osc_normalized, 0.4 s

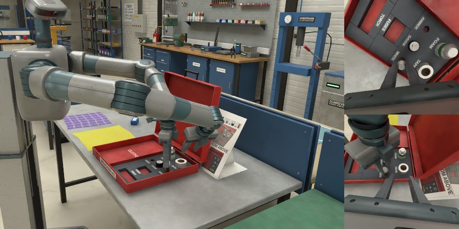R 653 -224 973, -15 64 -75, 97 23 0, 47. L 564 -179 889, 0 -1 -100, 37 93 0, 27. Base. Camera 377 -1386 1513, 16 94 -31, 99 -16 2

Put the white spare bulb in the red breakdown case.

[0.000, 0.000, 0.000, 0.000, 0.000, 0.000, 0.27, -0.001, 0.000, -0.064, 0.000, 0.000, 0.000, 0.62, 0.000, 0.000, 0.000]
